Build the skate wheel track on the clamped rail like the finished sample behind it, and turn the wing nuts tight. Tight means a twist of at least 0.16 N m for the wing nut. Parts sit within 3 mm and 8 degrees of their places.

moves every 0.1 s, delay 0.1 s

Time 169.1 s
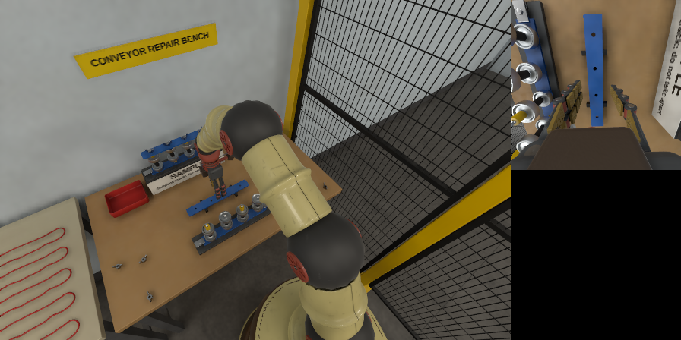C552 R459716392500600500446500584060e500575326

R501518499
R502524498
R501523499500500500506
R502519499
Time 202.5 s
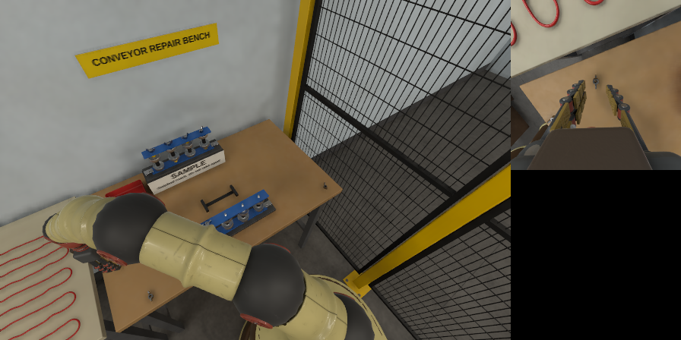C552 R372720317500600500475500597044e455591289

R499507499
R498514498500501500500
R499519498500502500500
R500518499
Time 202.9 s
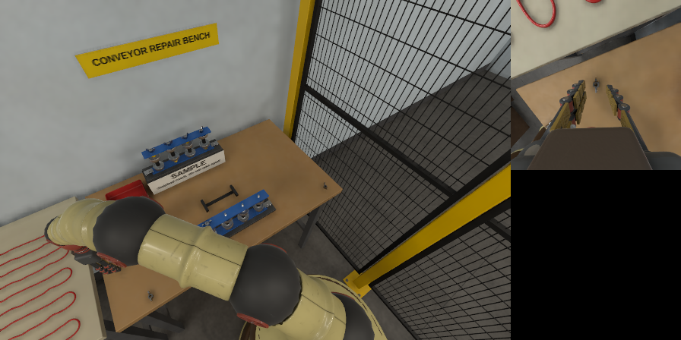C552 R371726317501600500477500597040e452595289

R501515499
R502511499
R502505499
hold
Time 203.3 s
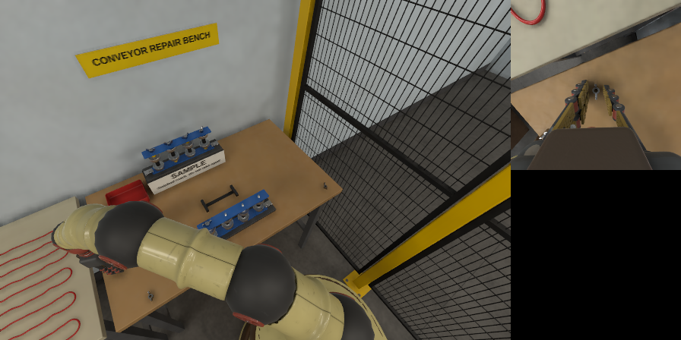C552 R371732316500600500477500597031e451599289

hold
hold
R501498499500500501476
hold
hold
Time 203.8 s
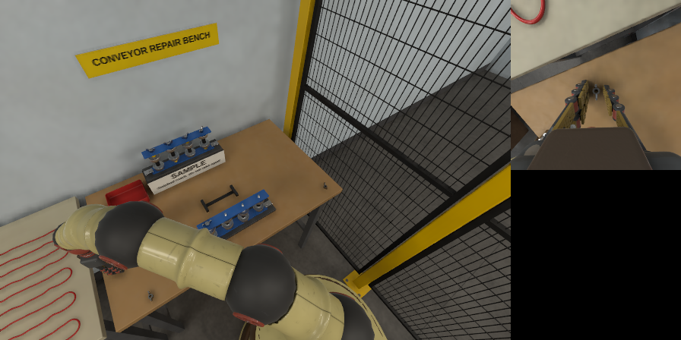C552 R371732316499600500477500597031e451598289

hold
hold
hold
hold
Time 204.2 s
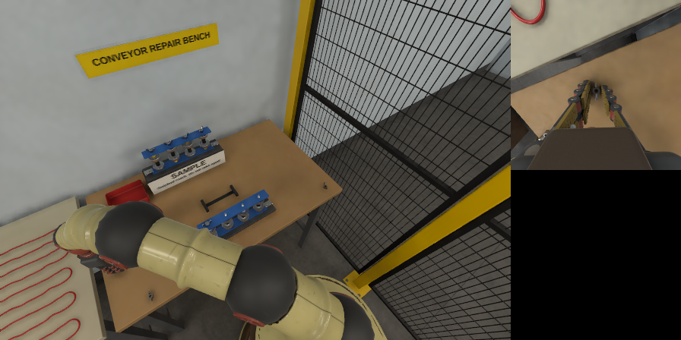C552 R371732316499600500477500597020e451598289

hold
hold
hold
R502491500
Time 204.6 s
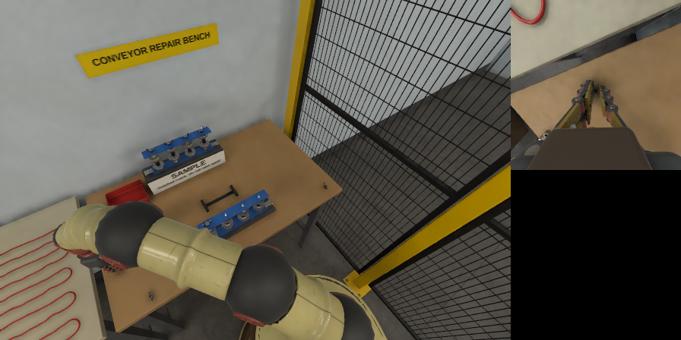C552 R371732316499600500477500597014e451598289

R502477500
R507464502
R517458505500498500500
R530462510500497499500
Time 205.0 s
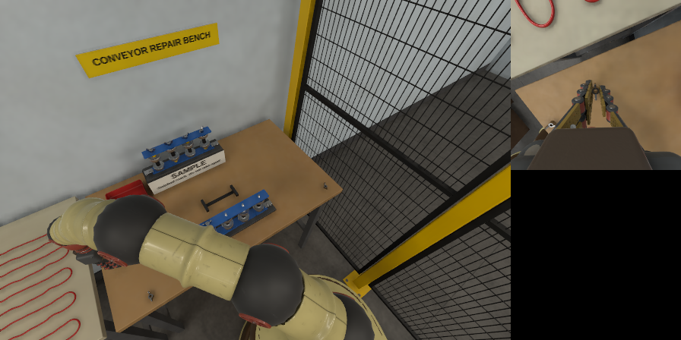C552 R374720318499600500476499597014e457589289

R541469515500496499500
R547476518500495499500
R548479518500495499500
R548478517500496499500
